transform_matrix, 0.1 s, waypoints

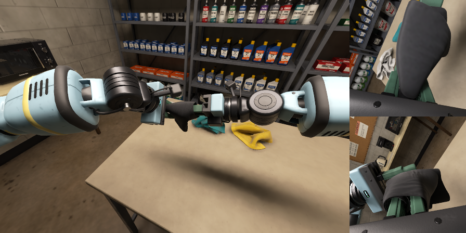R 534 -73 1106, 44 85 -29, 46 -48 -74, 10. L 567 -33 1083, 53 -51 -68, -72 15 -68, 23. Base. Head -6 37. Camera 189 -9 1350, 79 -8 -61, -10 -100 0
right matrix: 0.774 0.459 0.436 0.534 -0.193 -0.484 0.853 -0.073 0.603 -0.745 -0.286 1.106; gripper: 0.010
left matrix: -0.449 -0.716 0.534 0.567 -0.848 0.153 -0.508 -0.033 0.282 -0.681 -0.676 1.083; gripper: 0.023
base: 0.000 0.000 0.000
head: -0.098 0.651

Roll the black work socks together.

right matrix: 0.775 0.456 0.437 0.528 -0.196 -0.485 0.852 -0.082 0.600 -0.746 -0.287 1.111; gripper: 0.011
left matrix: -0.446 -0.719 0.532 0.567 -0.848 0.149 -0.509 -0.034 0.287 -0.678 -0.676 1.082; gripper: 0.020
base: 0.000 -0.001 0.000
head: -0.097 0.660
